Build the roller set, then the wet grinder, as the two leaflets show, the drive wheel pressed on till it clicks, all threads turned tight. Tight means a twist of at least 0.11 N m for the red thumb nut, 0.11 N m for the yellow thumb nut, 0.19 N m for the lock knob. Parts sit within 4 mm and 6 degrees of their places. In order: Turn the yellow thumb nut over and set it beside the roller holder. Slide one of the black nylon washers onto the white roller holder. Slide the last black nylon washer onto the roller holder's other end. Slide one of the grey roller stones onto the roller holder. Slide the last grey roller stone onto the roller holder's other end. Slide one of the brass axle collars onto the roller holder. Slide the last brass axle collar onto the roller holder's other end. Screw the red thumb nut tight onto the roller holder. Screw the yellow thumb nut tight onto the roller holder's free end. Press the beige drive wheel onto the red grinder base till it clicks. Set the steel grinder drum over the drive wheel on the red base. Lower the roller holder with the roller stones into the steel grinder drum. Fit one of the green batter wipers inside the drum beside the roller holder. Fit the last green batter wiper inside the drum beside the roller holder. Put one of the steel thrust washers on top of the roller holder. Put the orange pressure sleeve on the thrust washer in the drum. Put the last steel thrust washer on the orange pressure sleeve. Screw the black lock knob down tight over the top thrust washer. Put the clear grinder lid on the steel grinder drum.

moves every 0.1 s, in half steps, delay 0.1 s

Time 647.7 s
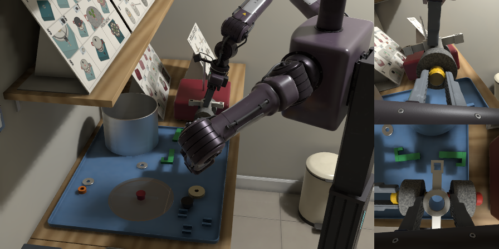C531 R517706622470595496507507599041e586604671 L514715603517507598593531482025e510654480

hold
L503498502500500500510
L503498502500500500509
hold
hold
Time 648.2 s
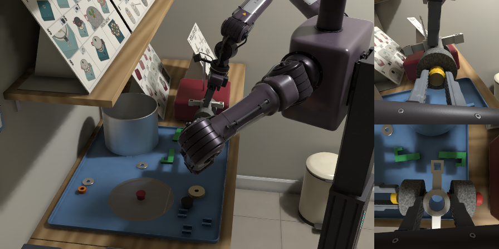C531 R517706623470595496508507599041e586604671 L514715603517507598593531482025e510654480

hold
L503498500
hold
L504498498494498471500
L504498498485494428500
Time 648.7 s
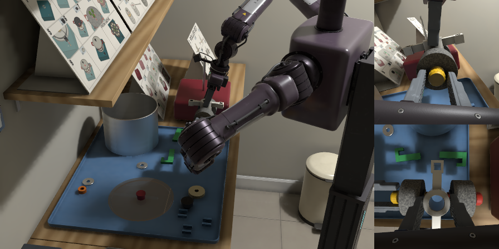C531 R517706622470595495508507599041e586604671 L514715603517507598593531482034e510654480

L503498500481492406500
L504498501482494401500e499504502
L504498501480494400500
L503498500480492400500
L504500498480492400500
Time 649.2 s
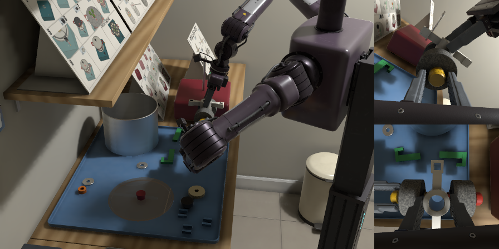C531 R517706622470595495508507599041e586604671 L514715603518508598580441490034e511655479

L504498501480492400500
L504496501480492400500
L504498501480492400500
L503498500482492401500e499506504
L503498500482494401500
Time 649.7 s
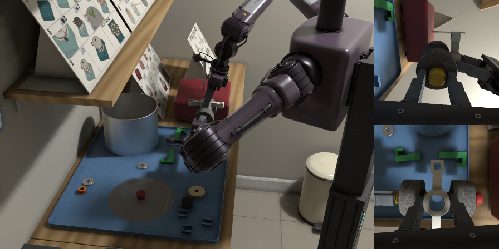C531 R517706622470595495508507599041e586604671 L514715603518508598497400508034e513657477

L503498500480494400500
L503498500479492399500
L503498500480492400500
L504498501480492400500
L504498501480492400500
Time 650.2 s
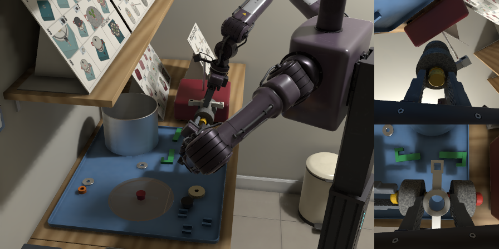C531 R517706622470595495508507599041e586604671 L514715603518507598416448519034e514659476

L503498500480492400500e502504501
L503498500480494400500
L503498500480494400500
L503500500480492400500
L503498500480492400500
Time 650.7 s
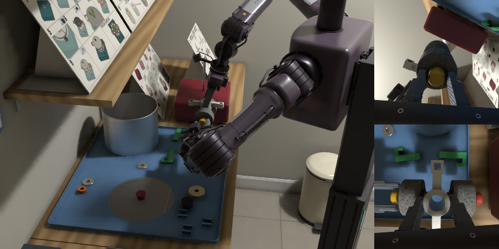C531 R517707622470595495508507599041e586604671 L514715603518506598411543513034e516660475

L506498499480494400500e500504500
L506498499481494403496
L502498501487494432500
L503498500494498471500
hold
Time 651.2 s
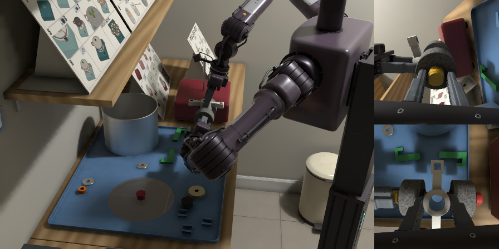C531 R517706622470595495508507599041e586604671 L514715603517507598467595499030e517661475

L504498501500500500496
hold
L504498501500500500496
hold
L503498500500500503496
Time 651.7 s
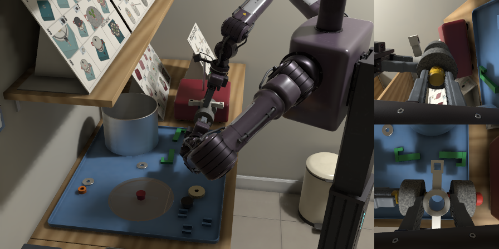C531 R517707622470595496508507599041e586604671 L514715603517507598469595499025e517661474

L503498500507502532505
L504498501515506572500
L504500501519506594500
L503498500518506599500
L503498500518506599500e489492509
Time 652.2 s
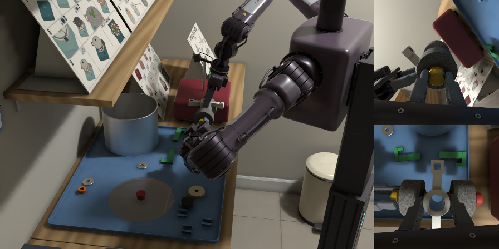C531 R517707622470595496508507599041e586604671 L514715603517506598424564509025e517661475

L504498501520506600500
L504500501519506602500
L503498500519506602500
L503498500520506600500
L504498501520506600500
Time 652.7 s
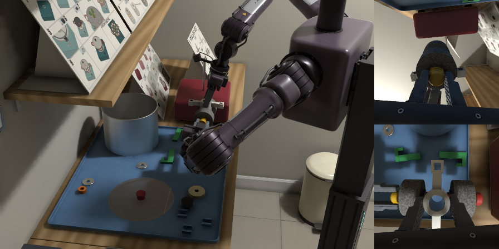C531 R517706622470595495507507599041e586604671 L514715603517507598406473519025e515659476

R504492501499502502500 L503498500520506600500
L503498500520506600500e490494510
L504498501520506600500
L504498501520506600500
L504498501520506600500
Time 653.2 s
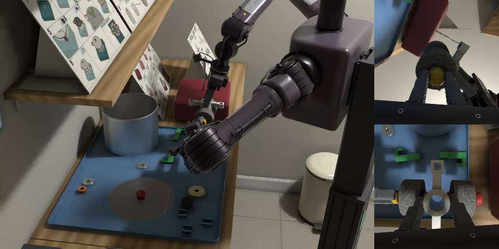C531 R517707622469595496508507599041e586604671 L514715603517507598470405512025e513658477

L504498501520506600500
L503498500520508600500
L504498501520508600500e489494512
L504500501520506600500
L504498501520506600500
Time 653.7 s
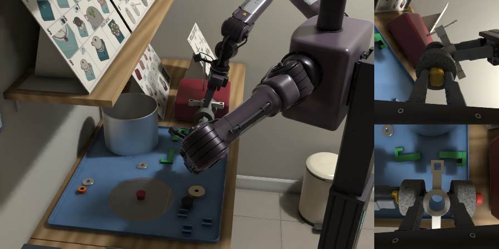C531 R517706622469595496508507599041e586604671 L514715603517506598561421494025e512656478

L503498500518506599500
L503498500518506599500
L504498501519506602500
L504500501520506600500e488494514
L503498500513504571500
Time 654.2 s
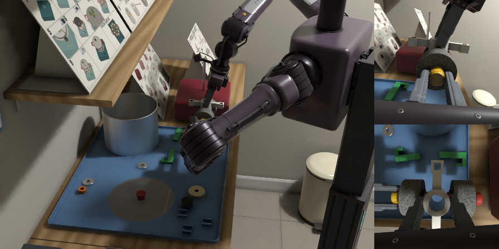C531 R517707622469595495507507599041e586604671 L514715603517507598598505482025e511655480

hold
L504498501501500506500
hold
hold
L503498500
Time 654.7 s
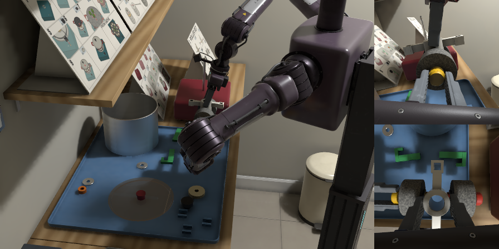C531 R517707622469595496508507599041e586604671 L514715603518507598594527481025e509654481

hold
L503498500500500500510
L503498500500500500509
hold
hold
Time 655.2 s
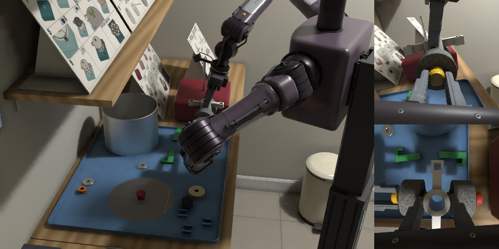C531 R517707622470595496508507599041e586604671 L514715603518507598594527481025e509654481

hold
L504498501
L504498501500500497500
L504498501494496467500
L503498500486494426500
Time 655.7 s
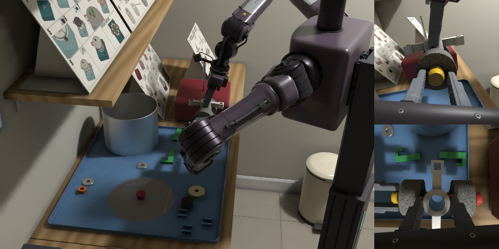C531 R517706622469595495508507599041e586604671 L514715603518507598596523481034e510654481

L503498500481494406500
L503498500479494402500
L503498500480492400500
L503498500480492400500e499502502
L506498499480492400500
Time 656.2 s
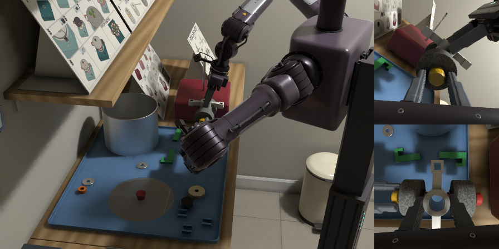C531 R517707622469595495508507599041e586604671 L514715603517507598576436491034e512656479

L504498501480492400500
L503500500480494400500
L503498500480494400500
L504498501480492400500
L504498501480492400500
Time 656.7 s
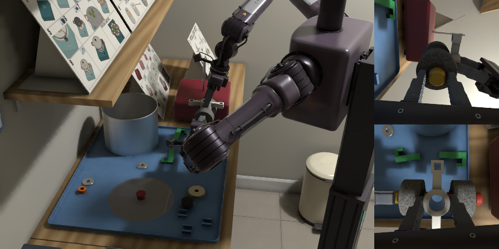C531 R517706622469595495508507599041e586604671 L514715603518507598491401509034e513657478

L503498500480494400500
L504498498480494400500e501502498
L503498500480492400500
L504498501480492400500
L504498501480492400500
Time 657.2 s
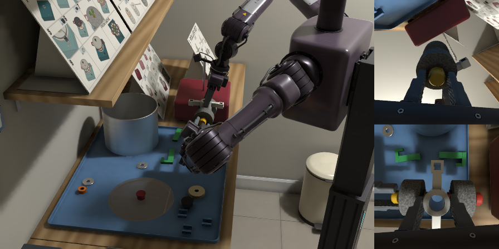C531 R517706622469595495508507599041e586604671 L514715603518507598418445519034e514658476

L503498500480494400500
L503498500480494400500e502506501
L504498501480492400500
L504498501480492400500
L504498498481494403496
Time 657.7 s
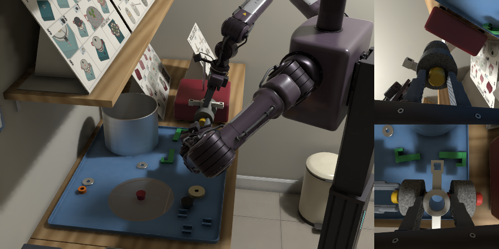C531 R517706622469595495508507599041e586604671 L514715603518507598413548512034e516660475

L503498500488496435500
L503500500496498475500
hold
L504498501500500500496
L504498501499500502496
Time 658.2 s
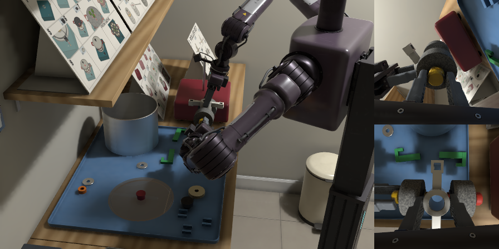C531 R517706622469595495508507599041e586604671 L514715603518506598438578506027e517661475

L504498501499500502496
L503498500500500500496
hold
L503498500500500500496
L503498500500500503500e494496505
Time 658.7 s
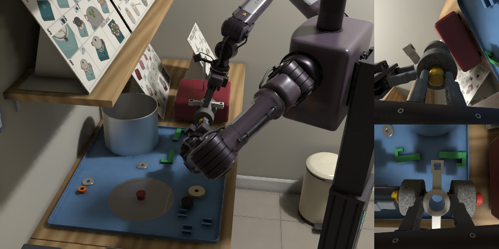C531 R517707622469595496508507599041e586604671 L514715603518507598438578506025e517661475

L504498501507502535500
L504498501514506576500
L504498501518506596505
L503498500520506600500
L503498500520508600500
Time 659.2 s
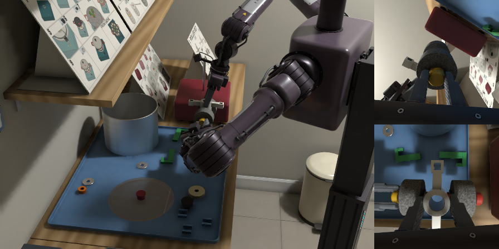C531 R517706622469595495508508599041e586604671 L514715603518507598406532515025e516660475

L504498501520508600500
L504498501520506600500e489494509
L504498501520506600500
L503496500520506600500
L504498501520506600500
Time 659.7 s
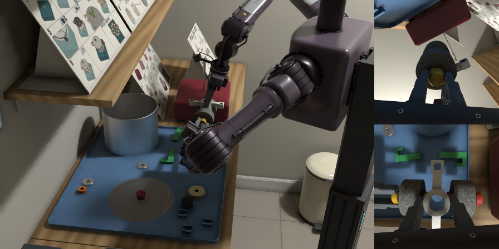C531 R517706622469595495507507599041e586604671 L514715603518507598422440519025e514658477

L504498501520506600500
L504498501520506600500
L504498501520508600500e490494510
L506498499520508600500
L504498501521508598500
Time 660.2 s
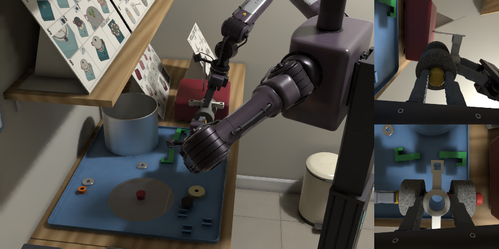C531 R517706622470595495508507599041e586604671 L514715603518507598507400506025e513657478

L504500501521508598500
L506498499520506600500
L504498498520506600500e490494510
L503498500520508600500
L504500501520508600500
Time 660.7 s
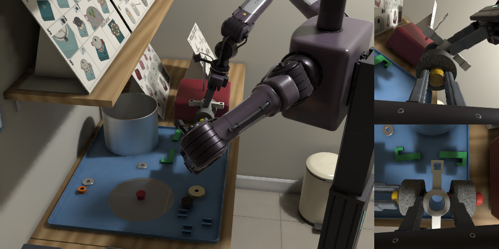C531 R517707622470595496508507599041e586604671 L514715603518507598585448489025e511656479

L504500501520508600500
L504500498520506600500
L503498500520506600500
L503498500518506599500e488490514
L503500500511504567500
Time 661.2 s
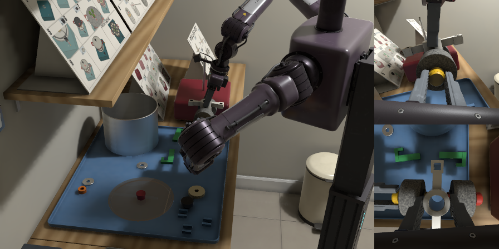C531 R517707622470595496508507599041e586604671 L514715603518506598593532481025e510655480

L503500500504502525500
hold
hold
hold
hold
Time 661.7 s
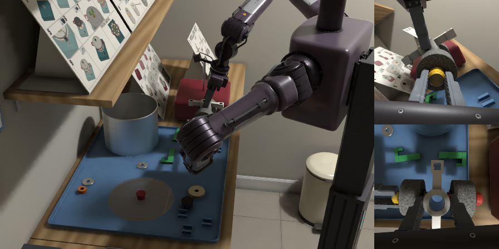C531 R517707622469595496508507599041e586604671 L514715603518507598579559481025e509653482

hold
hold
hold
hold
hold
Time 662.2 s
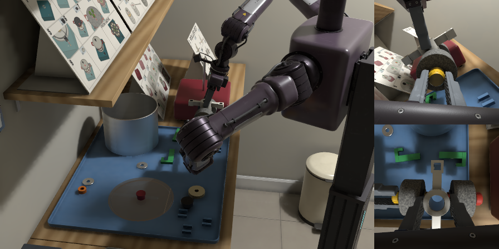C531 R517707622469595496508507599041e586604671 L514715603518507598579559481025e509653482

hold
L503498500500500500510
hold
hold
hold
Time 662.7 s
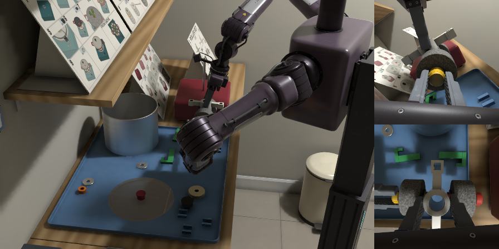C531 R517707622469595496508507599041e586604671 L514715603518507598579558481025e509653482

hold
hold
hold
L504498501496498475500
L504498501486494434500
